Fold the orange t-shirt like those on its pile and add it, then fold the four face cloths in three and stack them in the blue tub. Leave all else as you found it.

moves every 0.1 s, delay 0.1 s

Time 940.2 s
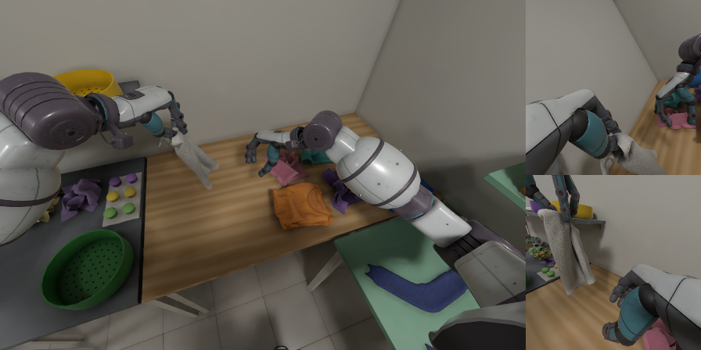C551 R495628367459590482442490581043t521526654i530590654m506590655e620619291 L444587358512594532466535413000t521452653i531434656m506431652e351600252 E493551

hold
hold
hold
R497500503499499501500 L500500500500503500500
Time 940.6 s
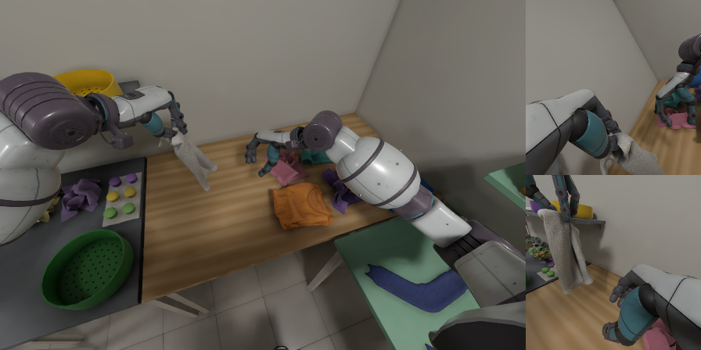C551 R495628367459590482442490581043t521526654i530590654m506590655e620619291 L444587358512594532466535413000t521452653i531434656m506431652e351600252 E493551

R494499507498499503500 L499500500500506500500
R491499510498499504500 L498500501500508500500
R489500511497499504500 L498500501500510500500
R487500513497499505500 L499499501499512500500
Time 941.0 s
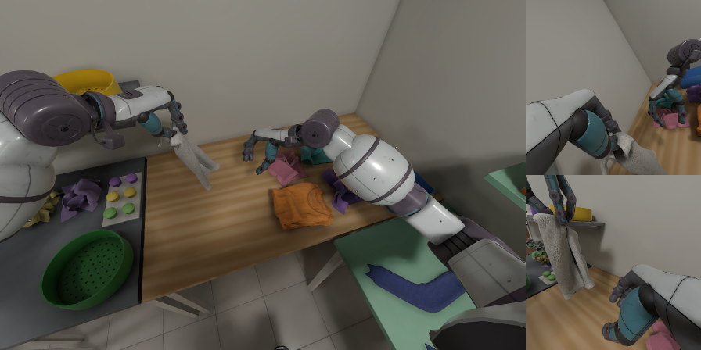C551 R491628370455587478441490580043t521526654i530590654m506590655e617620294 L444587358516594531456535417000t521452653i531434656m506431652e349597251 E493551

R486499515496498507500 L499499500499514500500
R484499517496498508500 L499499501500516499500
R482499519496498508500 L499499501500518499500
R481499520495498509500 L499499501500518500500
